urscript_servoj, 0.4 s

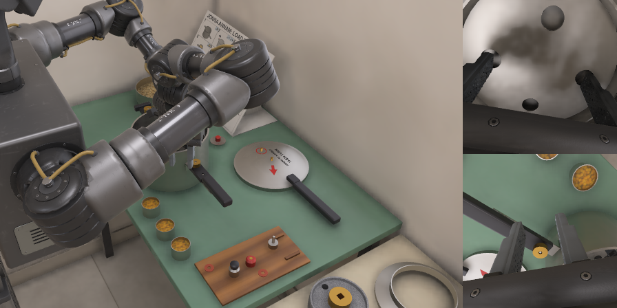R joints 108 -4 -103 110 -70 12 154, 400 21 197, 0 0 -100, -76 65 0, 35. L joints 93 27 -122 109 -62 -8 81, 463 222 36, 0 3 -100, 100 2 0, 101. Torso joints 746. Base. Camera -13 -851 988, 42 66 -62, 85 -52 3
servoj([1.8893, -0.0687, -1.8060, 1.9154, -1.2258, 0.2130, 2.6869]) # right
rq_move(173) # right
servoj([1.6175, 0.4697, -2.1334, 1.8978, -1.0751, -0.1345, 1.4065]) # left
rq_move(21) # left
set_torso([0.746])
set_base([0.000, 0.000, 0.0000])

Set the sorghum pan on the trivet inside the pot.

servoj([1.7303, 0.5021, -2.0810, 1.9850, -1.1529, -0.0444, 1.5152]) # left
set_base([0.000, 0.000, -0.0001])
